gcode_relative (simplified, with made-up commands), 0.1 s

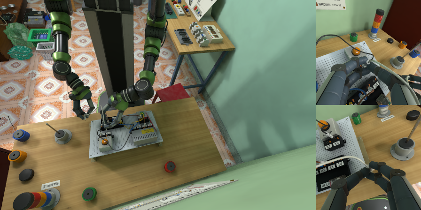R 377 -123 86, 71 7 -70, -5 -99 -15, 0, tips 0 -5 144, 12 10 147, -12 0 144. L 458 -6 158, 67 -51 -54, -53 -83 13, 0, tips 0 5 143, 12 -10 147, -12 -1 144. Base. Camera 733 119 801, -49 16 -86, 9 99 13

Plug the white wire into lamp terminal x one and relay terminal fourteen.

T1 G91 G1 X0.1 Y1.4 Z-0.4
T2 G91 G1 X0.6 Y-0.1 Z-0.4
